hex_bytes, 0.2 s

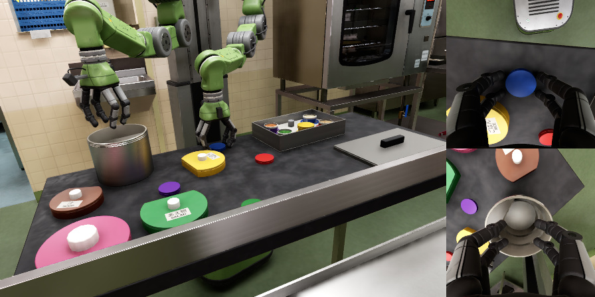R -319 209 736, 0 100 0, -91 0 42, 46, tips 19 -31 147, 18 31 147, -18 31 146, -18 -31 147. L -46 361 887, 0 100 0, 90 0 43, 54, tips 18 35 147, 18 -35 147, -18 -35 147, -18 35 147. Base. Camera 376, -3 39 92, 100 7 0

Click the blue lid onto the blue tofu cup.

800800800800800800A308008008008008008008008008008008008008077F880A800800800930800800800800800800800800800800800800800800800
